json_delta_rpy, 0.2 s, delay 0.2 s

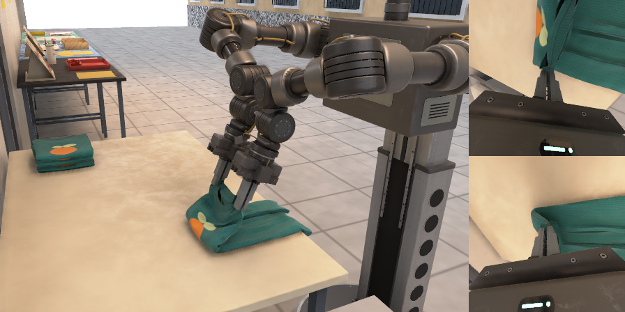R 548 -67 111, 40 -1 -92, -92 2 -40, 4. L 552 77 112, 40 -1 -92, -92 2 -40, 4. Base. Camera 966 865 583, -42 -83 -36, -90 44 1

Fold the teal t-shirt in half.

{"right": {"position": {"x": -3.7, "y": 0.0, "z": 1.5}, "grip": 0.00}, "left": {"position": {"x": -3.8, "y": 0.0, "z": 1.5}, "grip": 0.00}, "base": {"forward": -45.3, "left": 0.0, "turn_left": 0.0}}
